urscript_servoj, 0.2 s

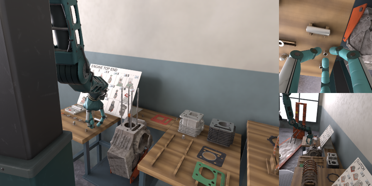R joints -4 6 65 39 -49 112, 431 78 22, 0 0 -100, -62 -78 0, 24, tips 0 -20 153, 18 10 153, -17 10 153. Torso joints 831. Base. Camera -346 -301 485, 93 17 -32, 20 -98 4
servoj([-0.0744, 0.1025, 1.1430, 0.6805, -0.8499, 1.9596])
rq_move(214)
set_thumb([0.000, -0.020, 0.153])
set_index([0.018, 0.010, 0.153])
set_middle([-0.017, 0.010, 0.153])
set_torso([0.831])
set_base([0.000, 0.000, 0.0000])

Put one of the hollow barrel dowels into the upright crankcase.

servoj([-0.0733, 0.1125, 1.1101, 0.6898, -0.8333, 1.9459])
set_base([0.000, 0.000, 0.0001])
